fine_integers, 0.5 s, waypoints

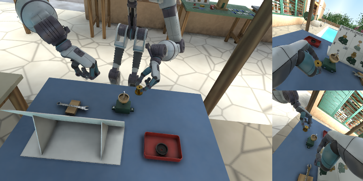R 743 -8 201, 1 1 -100, 1 100 1, 0, tips 24 43 133, 27 70 136, 9 55 85. L 603 235 101, 54 -54 -64, -71 -70 0, 15, tips 21 -33 153, 23 -84 155, 9 -54 80. Camera 1274 306 716, -71 -10 -69, -23 97 10
74277,-753,20070,156,31296,91,0,2364,4258,13323,2701,7022,13616,892,5478,8528,60318,23501,10142,23863,-10004,11096,1543,2072,-3323,15300,2261,-8379,15491,891,-5434,8000

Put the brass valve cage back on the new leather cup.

74266,-750,20038,152,31295,95,5,2364,4552,13246,2742,6707,13468,892,5484,8461,65459,20416,20052,23857,-9991,11126,84,2373,-4623,15000,2469,-7171,15191,889,-5520,7879
